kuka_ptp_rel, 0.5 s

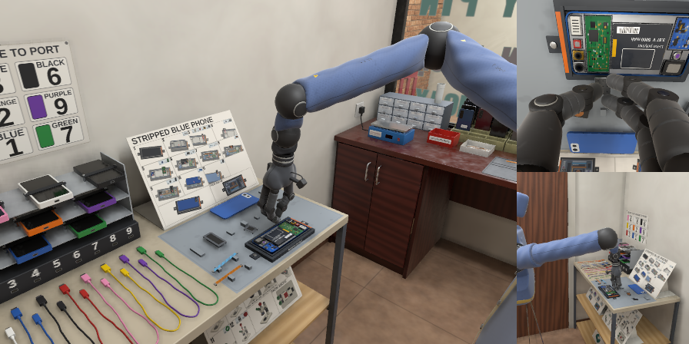R joints 111 28 -114 106 -70 8 73, 777 -95 52, 12 1 -99, -7 100 0, 0, tips 0 -11 176, 15 14 178, -15 9 177. Torso joints 569. Base. Camera 84 557 636, 69 -58 -42, -65 -76 -1

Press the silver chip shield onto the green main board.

PTP_REL {A1 0.21, A2 0.56, A3 -0.52, A4 0.69, A5 -0.93, A6 4.74, A7 -2.21}
SET_torso({t1 1.1})
